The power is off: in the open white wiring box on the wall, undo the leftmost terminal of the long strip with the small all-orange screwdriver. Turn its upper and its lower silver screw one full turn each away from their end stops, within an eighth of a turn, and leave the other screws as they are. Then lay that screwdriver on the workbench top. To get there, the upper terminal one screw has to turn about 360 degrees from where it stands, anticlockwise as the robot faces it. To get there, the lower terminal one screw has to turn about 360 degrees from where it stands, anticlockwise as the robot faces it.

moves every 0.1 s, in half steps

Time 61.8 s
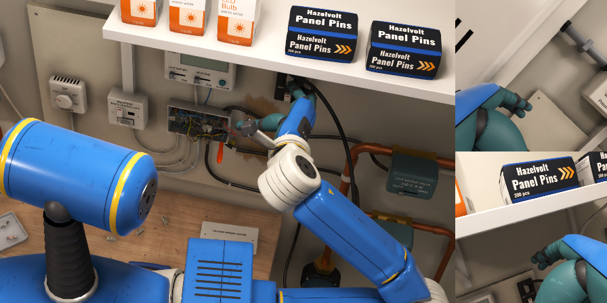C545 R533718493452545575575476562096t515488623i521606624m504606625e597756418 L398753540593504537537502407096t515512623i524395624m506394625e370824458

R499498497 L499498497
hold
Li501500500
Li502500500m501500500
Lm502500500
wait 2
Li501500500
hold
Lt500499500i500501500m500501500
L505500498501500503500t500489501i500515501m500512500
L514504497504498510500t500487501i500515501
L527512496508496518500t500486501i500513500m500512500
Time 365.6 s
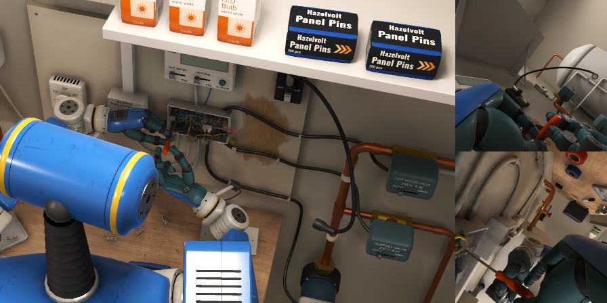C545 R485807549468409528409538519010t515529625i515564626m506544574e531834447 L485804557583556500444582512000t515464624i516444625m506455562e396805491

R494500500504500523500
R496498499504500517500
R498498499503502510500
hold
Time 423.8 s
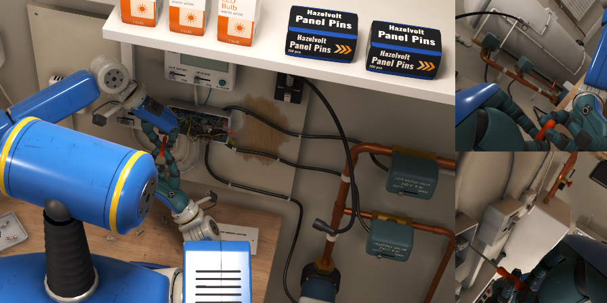C545 R483807548500402521402504521000t515538624i516558625m507544567e516835449 L483804553508598516402504520000t516464624i516444625m507455563e393773504

hold
R500496496m500500497
L500496496
R501496496m500501498 L501496496
R503494497 L505494498
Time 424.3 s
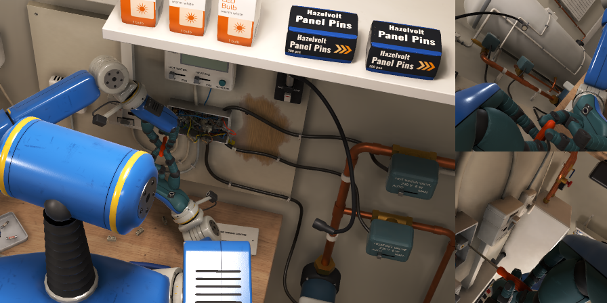C545 R483807547500402521402504521000t515538624i516558625m507545564e516835449 L484804553508598516402504520000t516464624i516444625m507455563e393773504

R506494496 L508494497
R506494496 L506494496
L506496496
R501494496 L504496495
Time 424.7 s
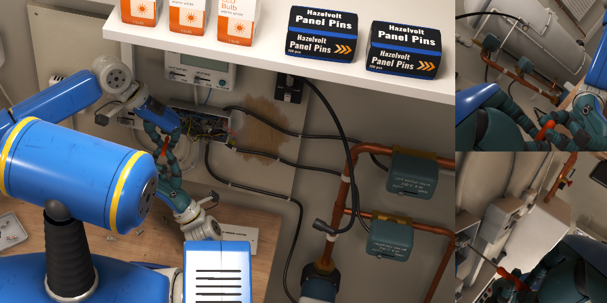C545 R484806547500402521402504521000t515538624i516558625m507545563e517835449 L485804553508598516402504520000t516464624i516445625m507455563e394772504

hold
hold
hold
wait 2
L501498498
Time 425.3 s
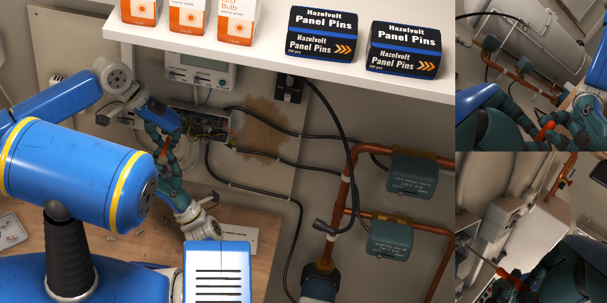C545 R484806547500402521402504521000t515538624i516558625m507545563e517835449 L485803552508598516402504520000t516464624i516445625m507455563e395772504

hold
hold
L501496496
Le501490503
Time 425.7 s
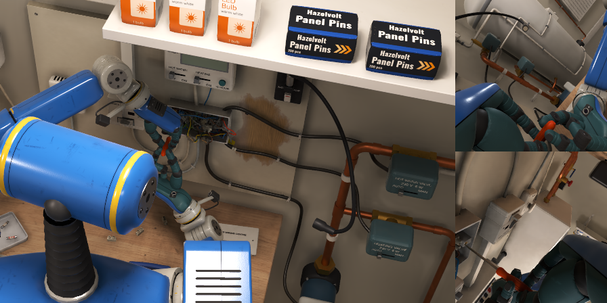C545 R484806547500402521402504521000t515538624i516558625m507545563e517835449 L485804553508598516402504520000t516464624i516445625m507455563e395772504

hold
R501498496 L501498498
R504500495 L505500498
R505500498 L507502499
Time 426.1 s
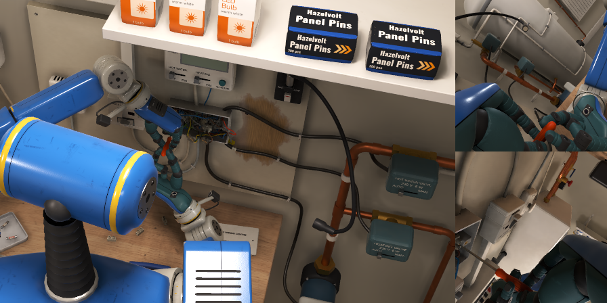C545 R485806547500402521402504521000t514538624i516558625m507545563e517835449 L486803552508598516402504521000t515465624i516445625m507455563e395771504

R504500500 L506500502
R502498501
R500496500
hold
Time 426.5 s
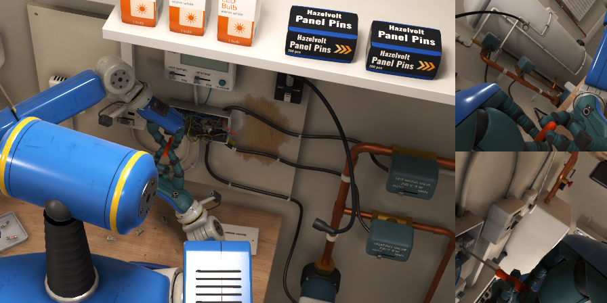C545 R486807548500402521402504521000t514538624i516558625m507545563e517835449 L487804553508598516402504520000t515465624i516445625m507455563e396771505

hold
hold
R498496495 L498496495t501491497i501509497
R496496494 L495498491t499500500i500501500
Lt500502500i500498500
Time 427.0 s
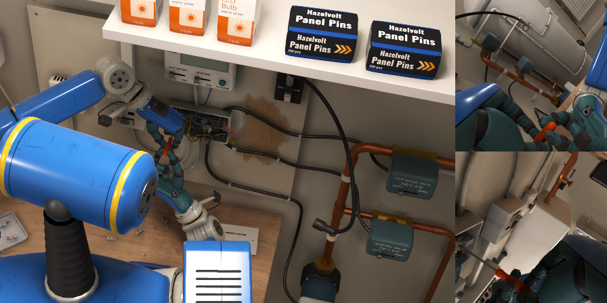C545 R485806547500402521402504521000t514538624i516558625m507545563e517835449 L486804552508598516402504521001t515465624i516444626m507455563e395771504

Lt501504500i500496500
R499498497 Lt501505500i499493500m500500502
R499498497 Lt501505500i499493500m500502507
Rt503516494m500500499 L499496497t500501500m500501504
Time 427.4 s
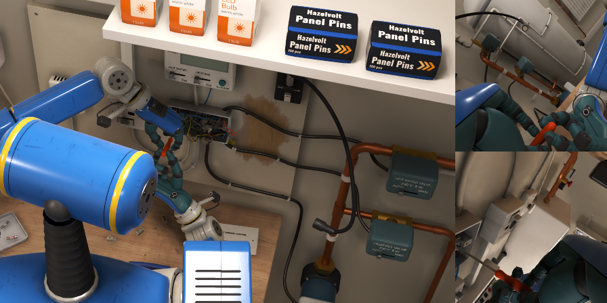C545 R485806547500402521402504521000t514538624i516558625m507545563e517835449 L486804552508598516402504520009t515471624i516438626m507455565e395771504

Li500498500m500501506
Lm500500505
Lm500500505
hold
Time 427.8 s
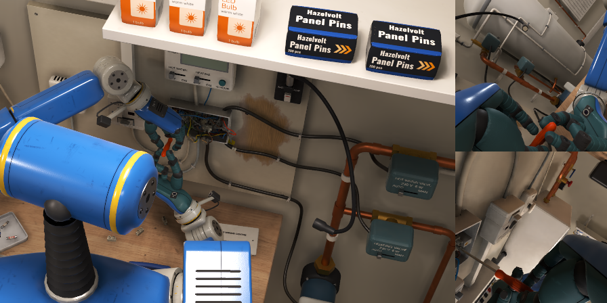C545 R485806547500402521402504521000t514538624i516558625m507545562e517835449 L486804552508598516402504520009t515470624i516436625m507456572e394771504

Lm500500502
hold
R499498497 L499500497
R494500498 L494502498
R494500500t504516494 L494502500
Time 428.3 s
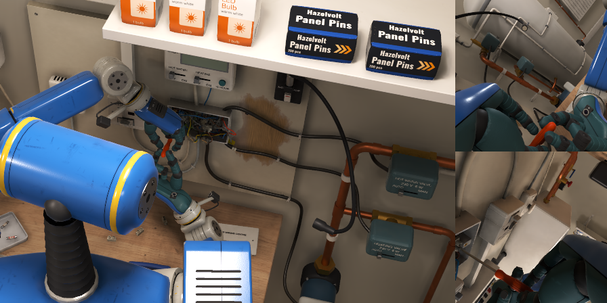C545 R485807547500402521402504521000t514538624i516558625m507545562e517835449 L486804552508598516402504520009t515470624i516436625m507456574e394772504

R495500502 L495500502
hold
R500498500
hold
hold
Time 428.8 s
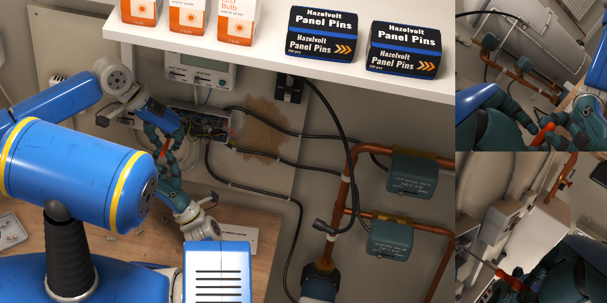C545 R484807548500402521402504521000t515538624i516558625m507545562e516835450 L485805553508598516402504520009t515470624i516436625m507456574e394772504

hold
R501496496 L501496498
R503494497 L501494498
R503494499 L503494499
R502496501 L502496501
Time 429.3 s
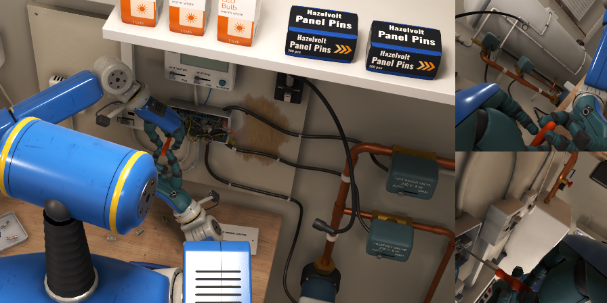C545 R484807548500402521402504521000t515538624i516558625m507545562e517835450 L485804553508598516402504520009t515470624i516436625m507456574e395772504

R501498503
R501498503 L499498502
hold
hold
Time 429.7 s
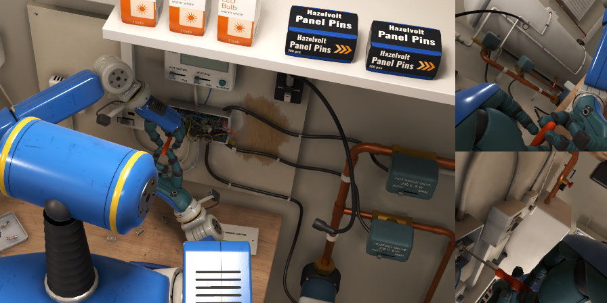C545 R485807549500402521402504521000t515538624i516558625m507545562e517834451 L485804554508598516402504520009t515470624i516436625m507456574e395771504

hold
R500496500
R501496503
R500496504
L501496498
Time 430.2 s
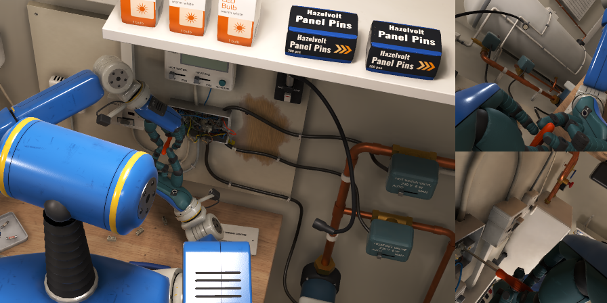C545 R485807549500402521402504521000t514538624i516558625m507545562e517834451 L485804554508598516402504520009t515470624i516436625m507456574e395771504

R500496504
R500496504 L500494500
R501494503
R501494503 L497494501
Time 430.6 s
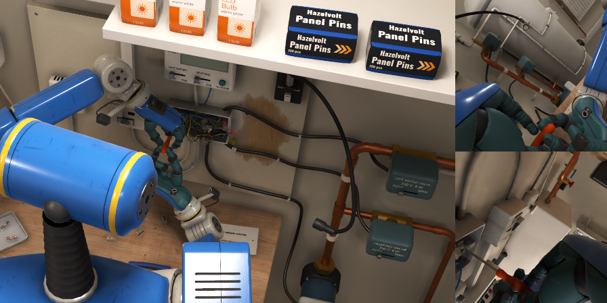C545 R484806549500402521402504521000t514538624i516558625m507545562e517834452 L485804554508598516402504520009t515470624i516436625m507456574e395771505

Rt505516494
L500496500
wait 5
L502500501
hold
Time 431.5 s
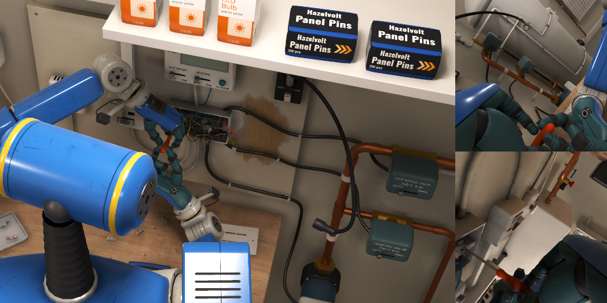C545 R484806549500402521402504521000t514538624i516558625m507545562e517834452 L485803554508598516402504520009t515470624i516436625m507456574e395771505

hold
Rt506516494
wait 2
R501500503 L497498501t500496500i500505500
L495498502
Li500506500
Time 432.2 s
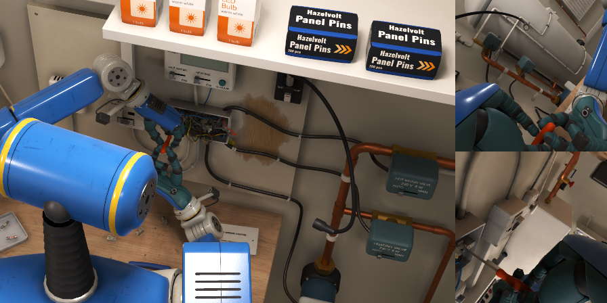C545 R484806549500402521402504521000t514538624i516558625m507545562e517834452 L485803554508598516402504520006t515468624i516438626m507456574e395771505

Lt500497500i501506500
Lt500497500i501506500
Lt500497500i500500499
Lt499500500i500502499
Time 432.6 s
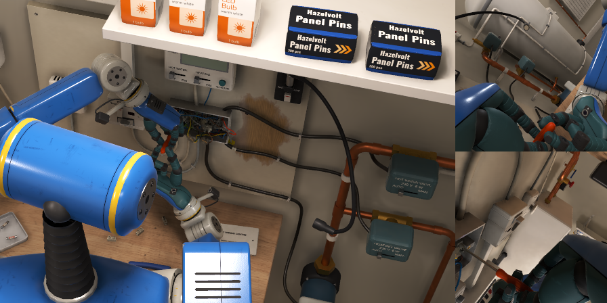C545 R484806549500402521402504521000t514538624i516558625m507545562e516834452 L485803554508598516402505520001t516465624i516442626m507456574e395771505

Lt501488496i503516494m500500499
Lt502476490i505529488m500500497
Lt504467484i507536480
Lt504468484m500500497
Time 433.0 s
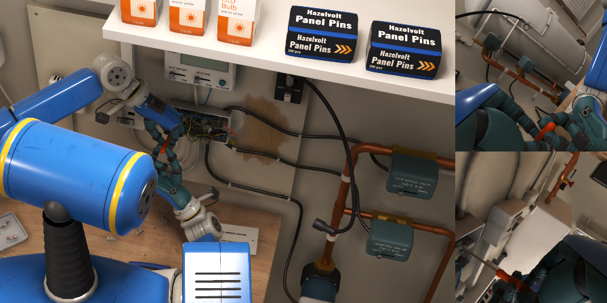C545 R484806549500402521402504520000t514538624i516558625m507545562e516834452 L485803554508598516402505520000t515463624i517445626m507456571e395771505

Li507535480m500500497
Lm500500497
Lm500500497
hold
Lm500500497
hold
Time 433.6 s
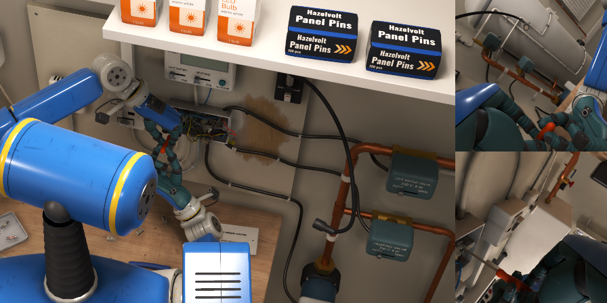C545 R484806549500402521402504521000t514538624i516558625m507545562e516834452 L485803554508598516402505520000t515463624i516444626m507456566e395771505

R500498500500500500500 Lm500500497
Rt507516495
hold
Lm500499498
R500498500
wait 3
Rt504511496i502488495 L501500503
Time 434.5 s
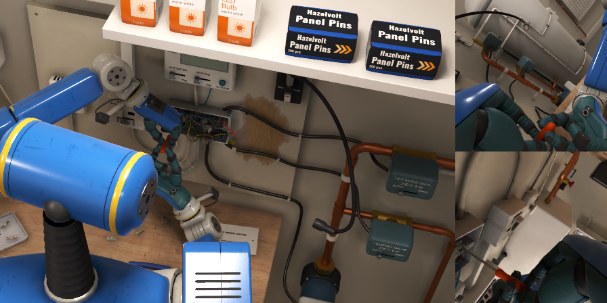C545 R484806549500402521402504521000t515538624i516558625m507545562e516834452 L485803554508598516402504520000t515463624i516445626m507455563e395771505

Rt501503499i500496499 L503500503
Rt500499500i500501500
Rt500497500i499504500 Lt505467483
R501498498i500503500
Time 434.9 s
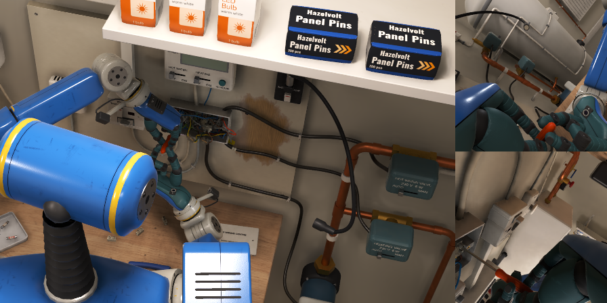C545 R484806549500402521402504521001t514536624i516559625m507545562e516834452 L485803554508598516402504521000t516463624i516445626m507455563e396771505

R501500496
Ri500499500
Rt501497500i500499500m500499505
Ri499500500m500499504
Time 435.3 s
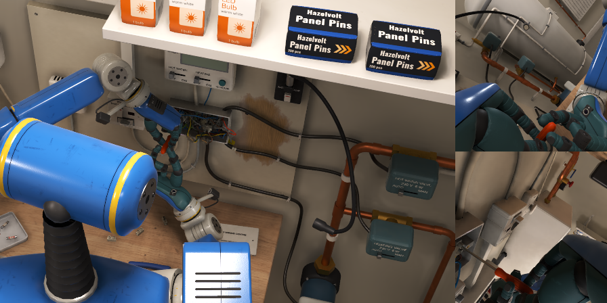C545 R484806549500402521402504521004t515534624i516561625m507545563e516834451 L485804554508598516402504521000t516463624i516445626m507455563e396771505

Rt500498500m500499507
hold
Rm499500505
Rm499499503
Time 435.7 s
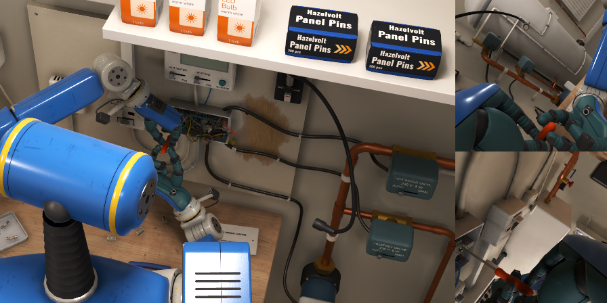C545 R484806549500402521402504521005t515532624i515561625m507544570e516834451 L485804554508598516402504521000t516463624i516445626m507455563e396771505

Rm500500503
Rm500500502
R502498501m500500502
hold
Rm500500501
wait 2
R497500501
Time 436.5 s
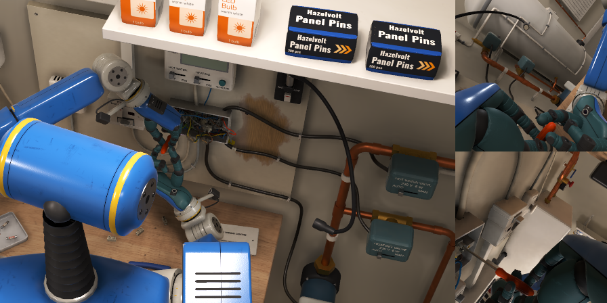C545 R484806549500402521402504521005t515532624i515562625m506543574e517834451 L485804554508598516402504521000t516463624i516445626m507455563e396771505

R496502500
hold
hold
hold
R500498500t500505500i500496500
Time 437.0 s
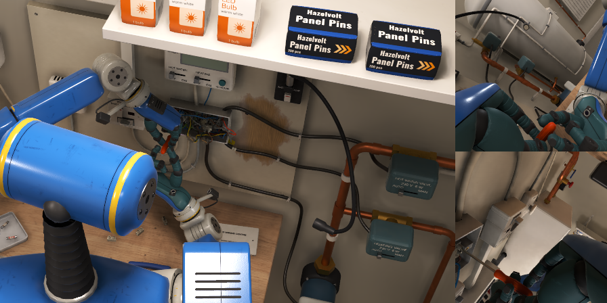C545 R484807549500402521402504520005t515532624i515561625m506543574e516834452 L485804554508598516402504521000t516463624i516445626m507455563e396771505

hold
Rt500505500i501495500
R500496500t500499500i501495500
Rt501512496i502488496m500500499
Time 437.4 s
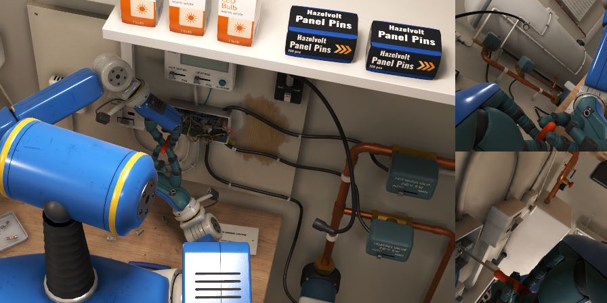C545 R484806549500402521402504521001t515535625i516557626m506543574e516834452 L485803554508598516402504521000t516463624i516445626m507455563e396771505

Rt503525489i504476489m500500497
Rt505535482i507468481
Ri506469482m500500497
Rt504534483i506468482m500500497
Rm500500497
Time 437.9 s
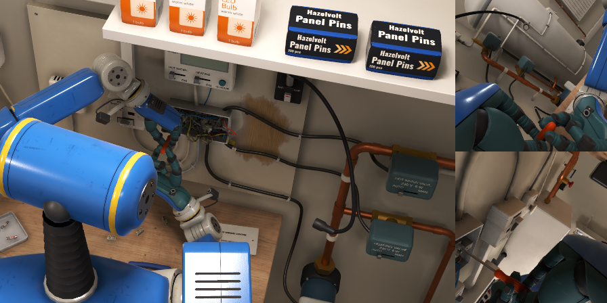C545 R484806549500402521402504520000t515537624i516556625m506543570e516834452 L485803554508598516402504521000t516463624i516445626m507455563e396771505

Rm500500497
hold
Rt505534483m500500497
hold
Rm500500497
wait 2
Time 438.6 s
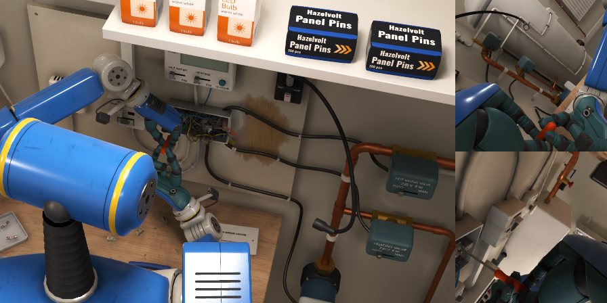C545 R484806549500402521402504520000t515537624i516556625m507544564e516834452 L485803554508598516402504521000t516463624i516445626m507455563e396771505

Rt502518493i503483493
Rt500499500i500499500m500500501
Rt500498500i500502500
Rt500497500i500503500
hold
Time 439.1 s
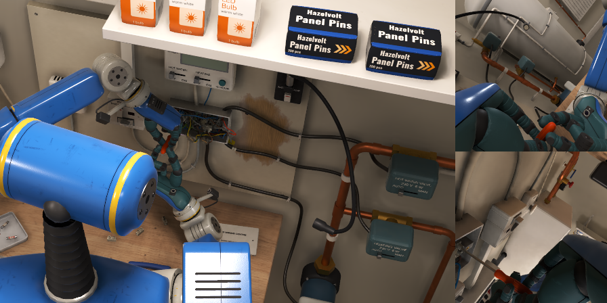C545 R484806549500402521402504521003t515534624i516559626m507544565e516834452 L485803554508598516402504521000t516463624i516445626m507455563e396771505

hold
Rt500499500m500500501
Rm500501503
Ri499501500m500500504
R500500500m500500504
Rm500501503
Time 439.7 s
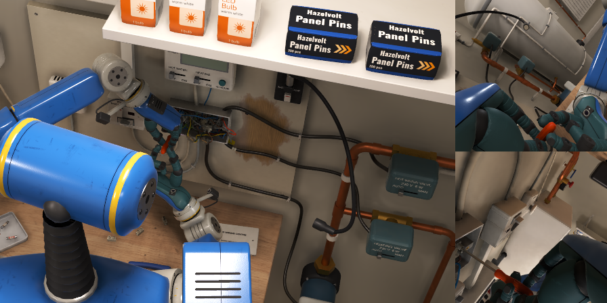C545 R484806549500402521402504521004t515533624i515560626m507544569e516834452 L485804554508598516402504521000t516463624i516445626m507455563e396771505

Rm500500502
Rm499500502
Rm499500502
Rm500500502
Rm500500502
hold
Rt501504500i501494500
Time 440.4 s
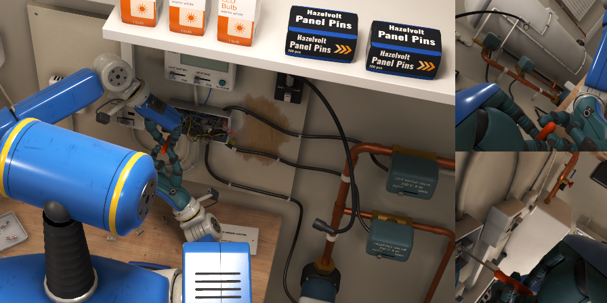C545 R484806549500402521402504521004t515533624i515561626m506544574e516834452 L485804554508598516402504521000t516463624i516445626m507455563e396771505

hold
R501500498i501494500
Rt500505498i501493497
Rt502519493i504480491m500499498
